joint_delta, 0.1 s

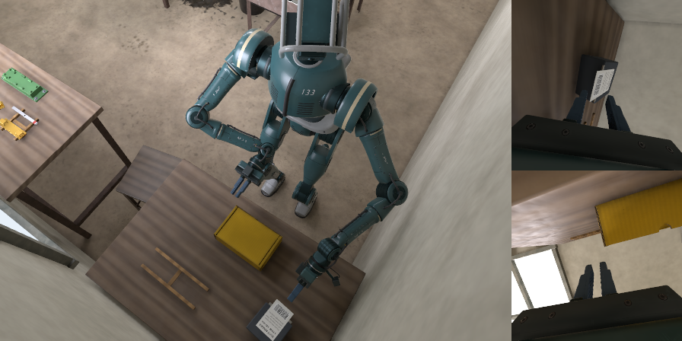R joints 62 16 -115 111 -21 -104 114, 452 -29 909, 98 -4 -21, 5 100 3, 13. L joints 37 51 -44 82 37 -28 -63, 651 359 908, 86 -10 -50, 50 -5 86, 34. Torso joints 426. Base. Camera 830 361 2227, -34 -26 -90, -56 83 -2

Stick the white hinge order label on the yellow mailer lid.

L506492496487503504494500
